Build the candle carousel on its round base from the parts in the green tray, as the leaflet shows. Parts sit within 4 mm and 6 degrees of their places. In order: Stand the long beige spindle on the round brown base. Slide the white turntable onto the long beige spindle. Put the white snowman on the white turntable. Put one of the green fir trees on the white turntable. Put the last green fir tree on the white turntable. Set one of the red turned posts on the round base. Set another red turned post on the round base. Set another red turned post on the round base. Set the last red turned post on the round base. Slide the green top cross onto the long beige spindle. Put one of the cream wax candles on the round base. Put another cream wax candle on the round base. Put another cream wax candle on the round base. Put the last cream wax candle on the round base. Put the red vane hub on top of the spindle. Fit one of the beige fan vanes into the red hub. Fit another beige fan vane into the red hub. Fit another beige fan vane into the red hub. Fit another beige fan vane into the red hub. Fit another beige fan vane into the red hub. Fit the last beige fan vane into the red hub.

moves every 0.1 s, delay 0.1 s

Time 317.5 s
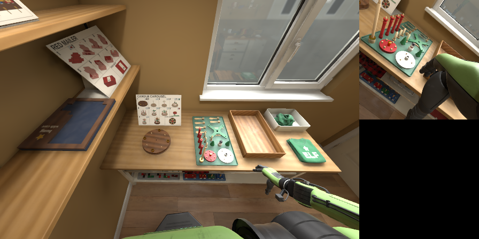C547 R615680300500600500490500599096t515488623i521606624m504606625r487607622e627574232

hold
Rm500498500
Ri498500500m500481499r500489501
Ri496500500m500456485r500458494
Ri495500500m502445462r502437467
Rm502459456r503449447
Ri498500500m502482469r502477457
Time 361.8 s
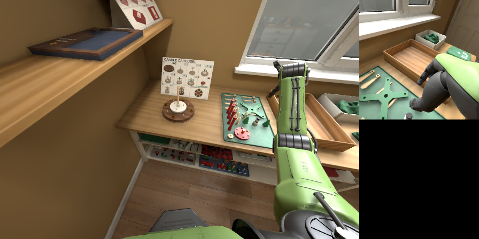C547 R632598385496593537599500512021t515522625i515571626m506544574r490541566e593589299

R499538500
R499544500500501500500
R500548500
R500548500
R500547500500498500500
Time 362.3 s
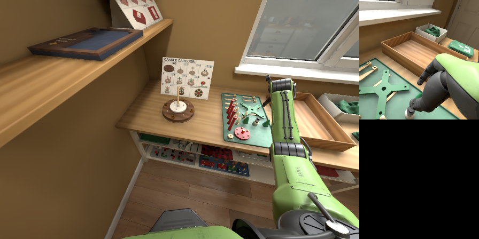C547 R632619385496593537599500511021t515522625i515571626m506544574r490541566e592598294

R500545500500497500500
R500537500
R500527500501498500500
R500514500
hold
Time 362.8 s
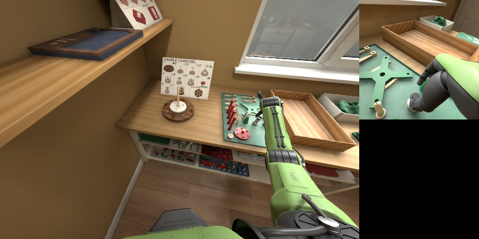C547 R632639385495593537599500515021t515522625i515571626m506544574r490541566e590603291

hold
hold
R500508500499499500500
R501517500499498500500
R500522500500498500500
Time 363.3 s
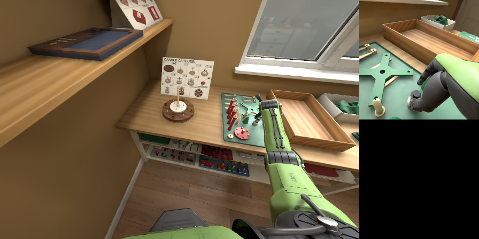C547 R632642385494593537599500516021t515522625i515571626m506544574r490541566e590603291

R500519499500498500500
R500511499
hold
R500500500
Rt501505500i500494500
Rt501506500i500493500
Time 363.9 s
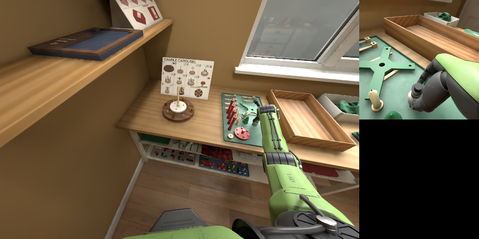C547 R632648384493593537598500518021t515522625i515571626m506544574r490541566e589604290

Rt500506500i500493500
Rt500506500i500493500
Rt500505500i501493500
Rt500502499i500495499
Rt500504498i501494497m500500498r500500498
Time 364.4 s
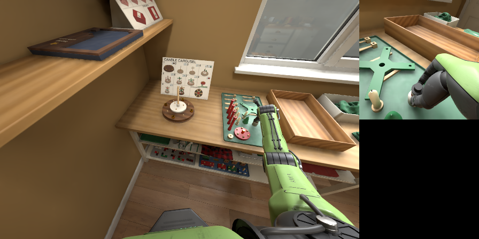C547 R632648384493593537598500518011t515528625i515564627m507544574r490541566e589604291

Rt500505498m500500497r500500497
Ri501496499m500500497
Rm500500497r500500497
hold
R499499500
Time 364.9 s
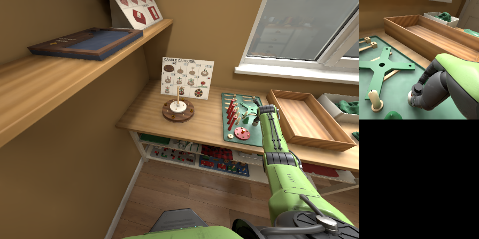C547 R632648384493593537598500518011t515528624i516563626m507544570r490541562e589604290

R499494500500501500500
R499486499500502500500
R497476497500503500500
R494468493500505500500
R491460489500507500500
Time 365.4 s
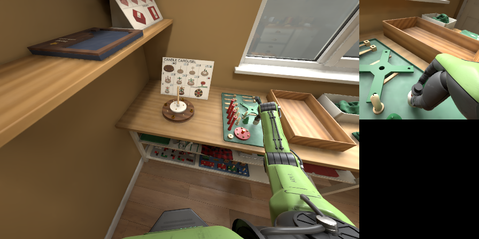C547 R631641384494593537599500515011t515528624i516563626m507544569r490541561e590604289

R488455486500507501500
R486454485499507501500
R486454485499506501500
R487453485499505501500
R487453484500504501500
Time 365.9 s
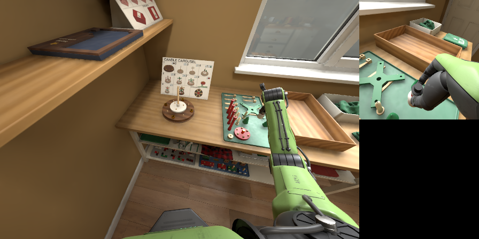C547 R625617376498593537600501503011t515528624i516563626m507544569r490541561e594601289

R487453485500503501500t501505499m500500499r500501499
R488456486499502501500
R490464488
R492474491
R496486495
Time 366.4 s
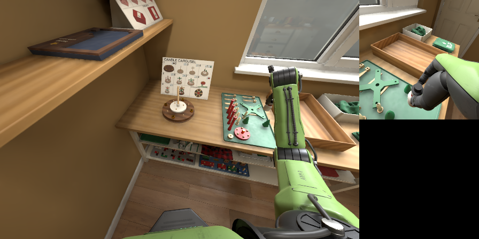C547 R619596369499593537600502498011t515528624i516563626m507544569r490542560e595596292

R499494499
hold
hold
B500500501
B497500509
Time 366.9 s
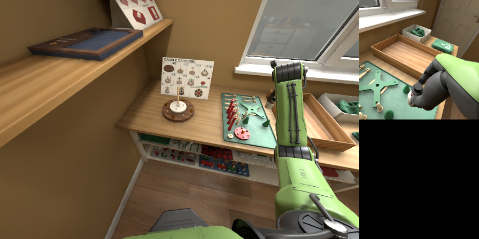C547 R619593368499593537600502498011t515528624i516563626m507544569r490542560e595595293

B492500525
R498500500 B486499544
B481499558
B478499565
R499499499 B477499567
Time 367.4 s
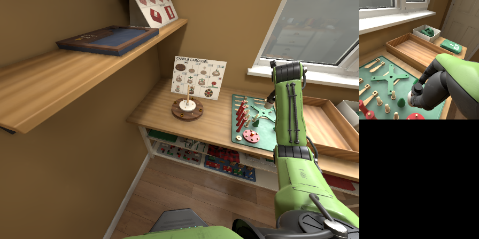C547 R618594368498593537600502499011t515528624i516563626m507544569r490542560e593595294

B478499566
R500500500500500500500 B481499558
B486499544
B492500526
B499500512
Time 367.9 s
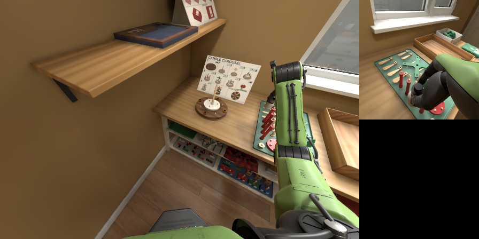C547 R618593368499593537600502499011t515528624i516563626m507544569r490542560e595595293

R502500500 B508500514
R501500501 B518500530
R498501503 B528501549
B535502561
R497501503 B537502564
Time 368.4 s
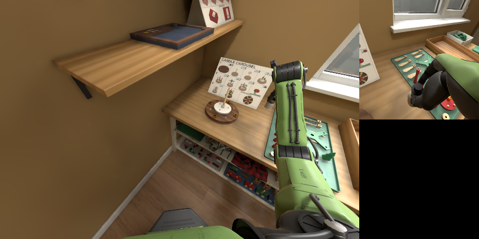C547 R618593368498593537600502499011t515528624i516563626m507544569r490542560e592595298

B535502560
B529501550
B520501535
R501499498 B509500517
R502499497
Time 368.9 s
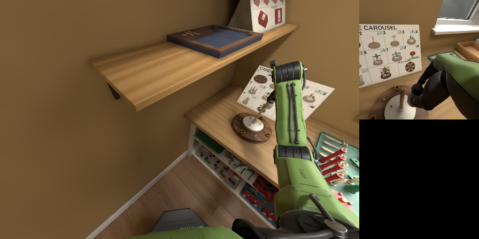C548 R618594368499593536600502499011t515528624i516563626m507544569r490542560e595595292

R502498496
hold
hold
hold
hold
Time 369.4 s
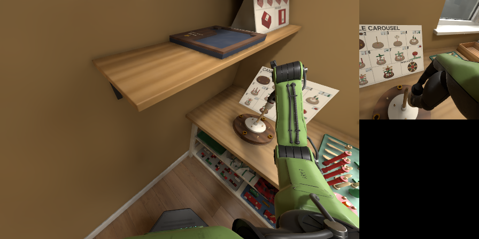C547 R619593368499593536600502498011t515528624i516563626m507544569r490542560e595595293

hold
R499510500
R497523501500500499500
R497535502500499499500
R497541502500498499500
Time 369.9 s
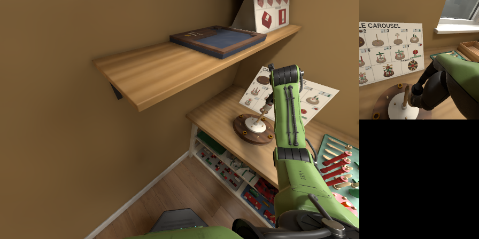C547 R618600368499593537600501499011t515528624i516563626m507544569r490542560e595599290

R496545502500497499500
R496546502500496499500
R497545501500495499500
R498543501500495499500
R499534500501496499500
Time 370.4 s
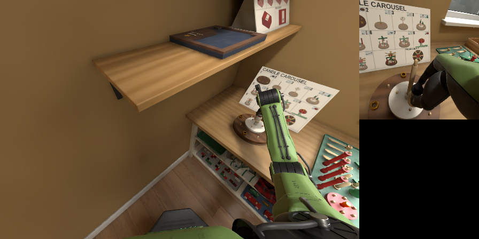C547 R616623369499593536600499505011t515528624i516563626m507544569r490542560e593609281

R499524500501497500500
R500513500
hold
hold
R499499500
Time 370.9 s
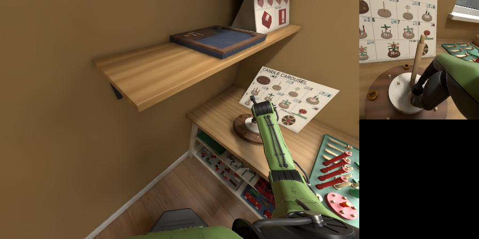C547 R616632369498593537600499509011t515528624i516563626m507544569r490542560e593611278

hold
hold
R500500501499500500500
R500501501
R500504501499499500500
R500506500
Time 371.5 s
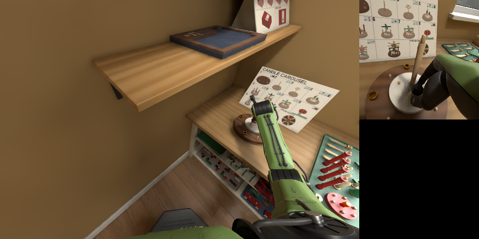C547 R616633370497593536600499510011t515528624i516563626m507544569r490542560e592611279

R500505499
hold
hold
hold
R500502501500499500500
R500504500499498499500
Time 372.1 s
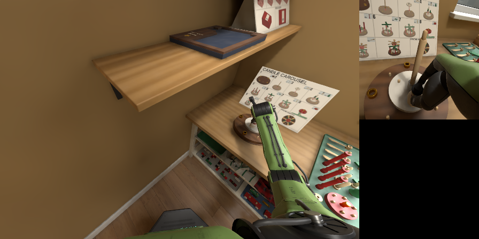C547 R616634369497593535600499510011t515528624i516563626m507544569r490542560e592612278

R500504500
hold
hold
hold
hold
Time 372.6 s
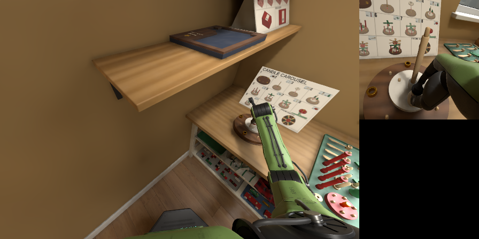C547 R617636369497594535599499512011t515528624i516563626m507544569r490542560e592612278

Rt501502499i500497499
Rt501500500i500499500
Rt500498500i500502500
Rt500497500i500503500
Rt500496500i500504500
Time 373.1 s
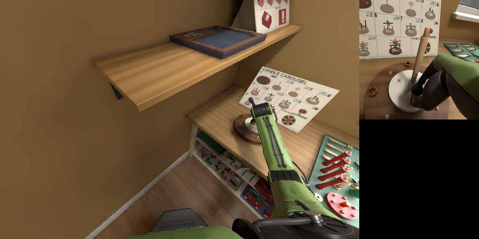C547 R616636370497594535599499512013t516526624i516564626m507544569r490542560e592612278

Rt500494500i500508500m500500501r500500501
Rt500497500m500500502r500499503
Rt499499500i499504499r500499504
Rm500499504r500499504
hold
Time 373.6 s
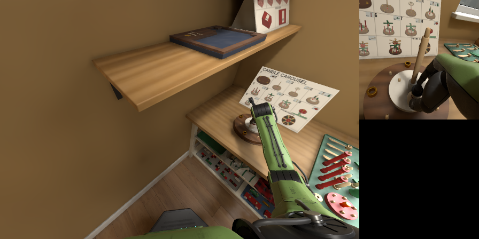C547 R616636370497594535599499512021t515521624i515572625m507544570r490541564e592612278

R499496500500501500500t500501500m500500502r500500502
R499489500500502501500m499500502r500500501
R500478500500504501500i500499500
R500467500500506502500
R500459500499506502500
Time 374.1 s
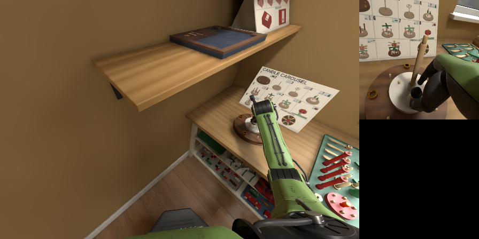C547 R616629369498594535600500507020t515522624i515572625m506543574r490540566e593609281

R500454500499504501500
R500457500497498499500
R500465501493492497500
R500471502490487496500
R501474503489485496500
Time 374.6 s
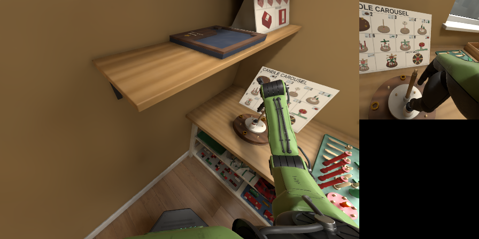C547 R616608370498596528599499511020t515522624i515572625m506543574r490540566e593601290

R504475505489485497500t500502500i500498500m500501500
R508478508489485497500t500504499i500496499m500500498r500500498
R512483510490486498500t500502500i500499500m500501500r500499500
R515491511491488499500t500503500i500497500m500500498r500500498
R512496509494491499500t500500501i500500501m500500501r500500501
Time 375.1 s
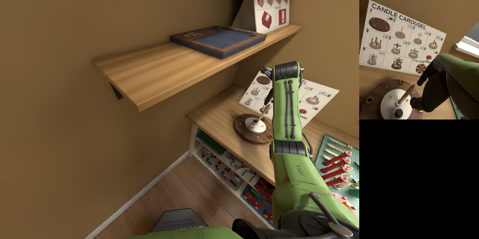C547 R620598373497600508593499537016t515525624i515570625m506543573r490540565e592590299

Rt500503500i500497500m500500499r500501499
R501500501t500498500i500501500m500500502r500500502
Rr500500501
hold
B501500497
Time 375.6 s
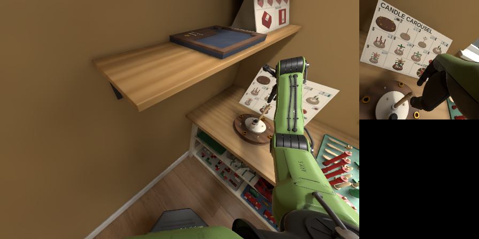C547 R623597374498600505591500542017t515525624i515570625m506543574r490540566e592589300

B502500488
B505500475
R501500499 B507500462
B510500451
R501500500 B512499441
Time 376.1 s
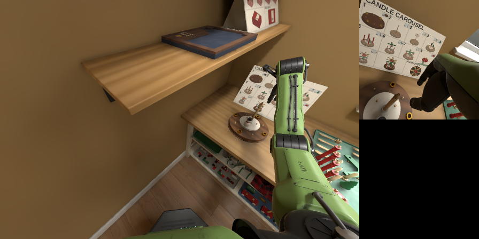C547 R623597374498600505591500542018t515524624i515570625m506543574r490540566e594589298

B513499433
R501500500 B514499427
R501500499500500500500 B515499424
B516499421
B515499422
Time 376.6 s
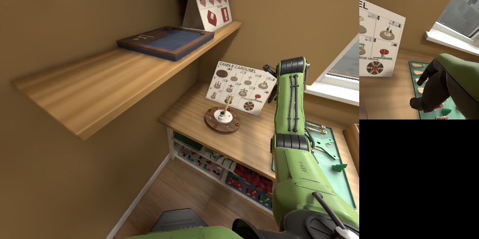C547 R623597374498600505591500542018t515524624i515570625m506543574r490540566e595589298

B515499425
B514499430
B512499437
R499499500 B510499447
B508499458
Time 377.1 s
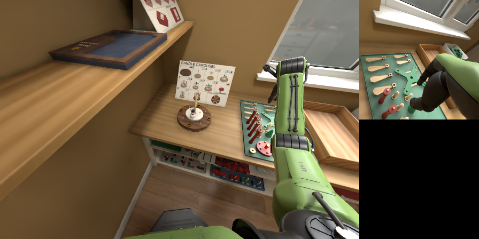C547 R623597374498600505591500542018t515524624i515570625m506543574r490540566e594589298

R499499500 B506500470
R498500500 B503500483
R498500501
R498500500
hold
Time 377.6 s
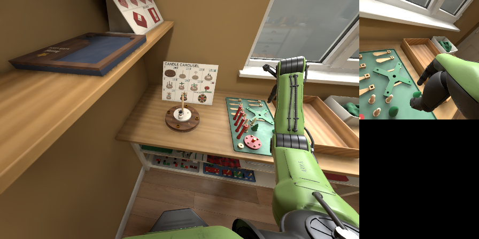C547 R623597374498600505591500542018t515524624i515570625m506543574r490540566e592589300

hold
hold
R501512499500502500500
R501525499500503500500
R502537498500504500500
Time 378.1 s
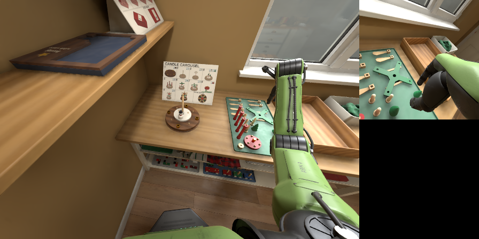C547 R623602374498600505592500540018t515524624i515570625m506543574r490540566e592591298

R503544498500505500500
R504548497500504500500
R503548498500503500500
R502547498
R501545499500500500500
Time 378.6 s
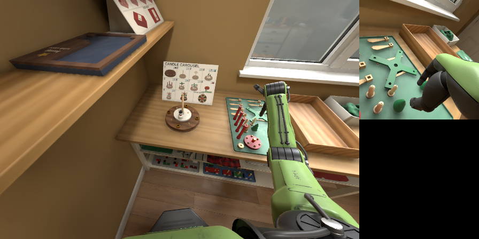C547 R625626373498600505594500534018t515524624i515570625m506543574r490540566e591601292

R501537499500499500500
R500527500500498500500
R500514500
hold
hold
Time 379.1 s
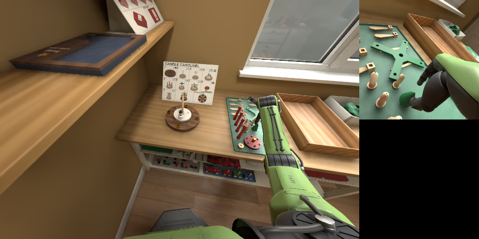C547 R625639373498600505593500536018t515524624i515570625m506543574r490540566e590605289

hold
hold
R500510500501499500500
R501520500501498500500
R501525500500498500500
R501521500500498500500
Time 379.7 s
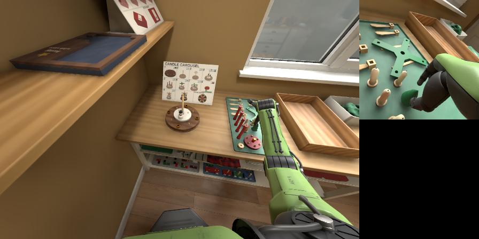C547 R625645373498600505592500538018t515524624i515570625m506543574r490540566e589607288

R500513500500498500500
hold
hold
Rt500504500i500496500
Rt500505500
Rt500505500i500495500
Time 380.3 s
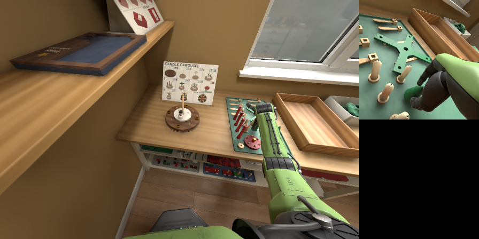C547 R625648373498600505592500540014t515527624i515568625m506543574r490540566e589607287

Rt500504500i500495500
Rt500504500i500495500
Ri500495500
R500500500t500499500i500499500
Rt500503499i500496499m500500499r500500499
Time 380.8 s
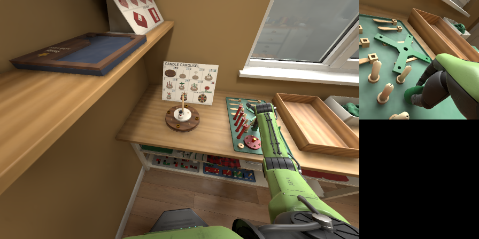C547 R625648373498600505592500540008t515530625i515563626m506543574r490540566e589607287

Rt500504499m500500497r500500497
Rt500506499i500495499
Rm500500497r500500497
Rm500500497r500501498
Rr500501498
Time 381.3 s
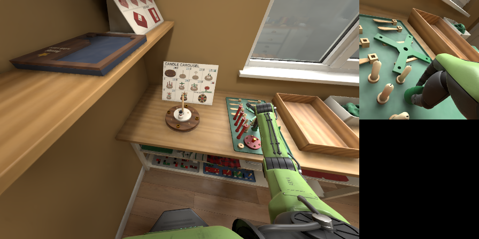C547 R625648373498600505592500540007t515531625i515562626m506543570r490541562e589607287

R500499500
R500493500500501500500
R500484500500502500500
R500472500500503500500
R499461500500503500500
R498452500500503500500
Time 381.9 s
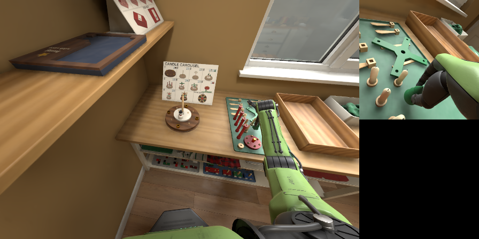C547 R625640373498600505593500537007t515531624i515562626m506543569r490541561e590605289

R497448501
R491448502500498500500
R482451504500494500500
R469462507500489500500
R458475511500484500500
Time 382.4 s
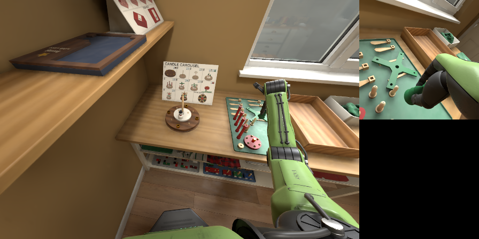C547 R620614374498600506592499540007t515531624i515562626m506543569r490541561e590598295

R451490513500482500500
R449501514500481500500
R449508514500481500500
R450509514500481500500
R450510514500481500500
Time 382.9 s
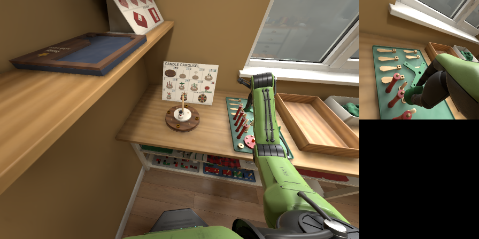C547 R595612380497600505574499568007t515531624i515562626m506543569r490541561e578604299

R450510515500481500500
R449510514501481500500
R449510514501481500500
R448511514500481500500
R448511514500481500500
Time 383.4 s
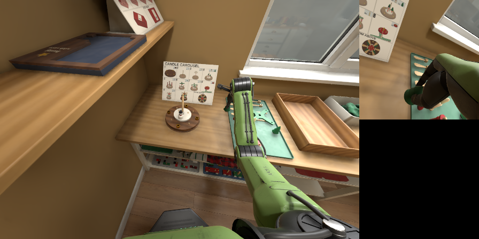C547 R569617387496600504546498589007t515531624i515562626m506543569r490541561e562608301

R447511514500482500500
R447511514501482500500
R447511514501483500500
R447511514500483500500
R447510514500484500500
